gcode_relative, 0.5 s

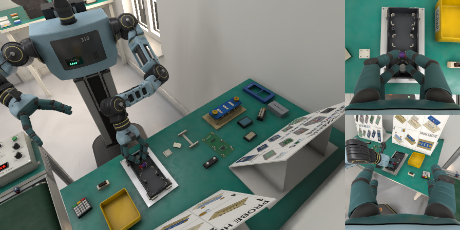R 480 -157 260, 65 56 -51, 60 -79 -11, 112, tips 19 -66 131, 19 66 131, -19 66 131, -19 -66 131. L 589 58 56, 52 9 -85, 18 -98 0, 11, tips 19 13 131, 19 -14 131, -19 -14 131, -19 14 131. Base. Camera 1044 27 741, -63 26 -73, 44 90 -6

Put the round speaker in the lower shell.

T2 G91 G1 X0.1 Y0.0 Z-12.0 A0.0 B0.0 C0.0 S11.3
T2 M100 (ring) 0.0 -1.0 0.0
